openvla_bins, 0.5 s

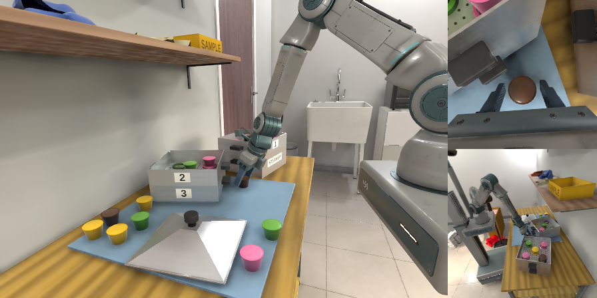R 68 107 889, -31 82 48, 58 -24 78, 63. Camera 382, -4 -96 -27

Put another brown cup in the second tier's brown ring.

128 128 128 128 128 128 105
